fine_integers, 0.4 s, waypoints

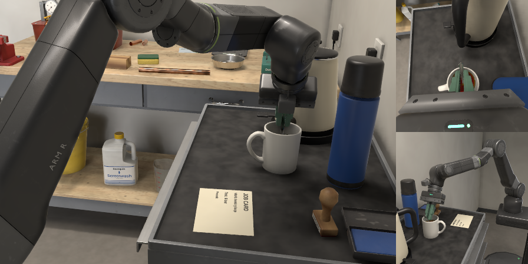R 442 651 1069, 1 52 -85, 100 -1 0, 7. Camera 391 -273 1429, -13 91 -40, 99 16 2
44171,65114,106879,-19203,-19095,-5433,728

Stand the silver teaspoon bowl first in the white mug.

44149,65116,106898,-19202,-19112,-5465,2028
